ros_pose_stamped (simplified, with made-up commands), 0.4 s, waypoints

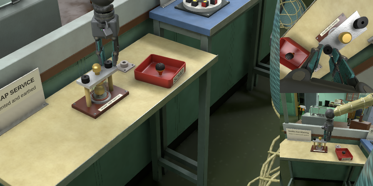R 712 40 133, 1 1 -100, 95 33 1, 30. Base. Camera 11 1174 918, 38 -72 -58, -90 -43 -6
pose: {position: {x: 0.7124, y: 0.0399, z: 0.1334}, orientation: {x: -0.581, y: -0.814, z: -0.006, w: 0.000}}
gripper: {position: 0.0301}
base: {forward: 0.0000, left: 0.0000, turn_left: 0.000}

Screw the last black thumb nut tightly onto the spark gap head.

pose: {position: {x: 0.7201, y: 0.0479, z: 0.1332}, orientation: {x: -0.211, y: -0.977, z: -0.005, w: -0.004}}
base: {forward: 0.0006, left: 0.0000, turn_left: 0.000}
